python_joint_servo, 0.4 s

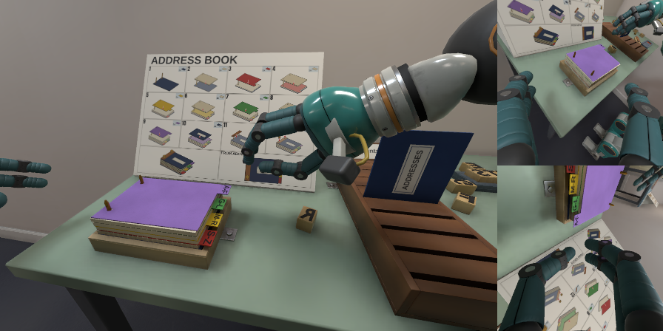R joints 35 16 -17 121 47 -78 -42, 455 21 113, 37 74 -56, -15 64 75, 13, tips 0 -16 145, 12 15 147, -12 14 146. L joints 1 28 36 122 -87 86 -126, 362 315 106, 52 -73 -43, -71 -66 26, 126, tips 0 75 145, 12 -74 147, -12 -74 147. Torso joints 457. Base. Head 6 27. Camera 197 10 231, 89 10 -45, 11 -99 0
right.servo_j([0.613, 0.280, -0.292, 2.106, 0.820, -1.369, -0.737])
right.gripper.move(0.013)
right.move_thumb(0.000, -0.016, 0.145)
right.move_index(0.012, 0.015, 0.147)
right.move_middle(-0.012, 0.014, 0.146)
left.servo_j([0.016, 0.481, 0.634, 2.125, -1.522, 1.506, -2.196])
left.gripper.move(0.126)
left.move_thumb(0.000, 0.075, 0.145)
left.move_index(0.012, -0.074, 0.147)
left.move_middle(-0.012, -0.074, 0.147)
torso.move(0.457)
base.move(0.000, 0.000, 0.000)
head.move(0.111, 0.466)

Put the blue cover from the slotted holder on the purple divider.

right.servo_j([0.719, 0.399, -0.229, 2.014, 1.092, -1.447, -1.009])
right.move_thumb(0.000, -0.015, 0.145)
left.servo_j([0.014, 0.479, 0.632, 2.123, -1.524, 1.507, -2.199])
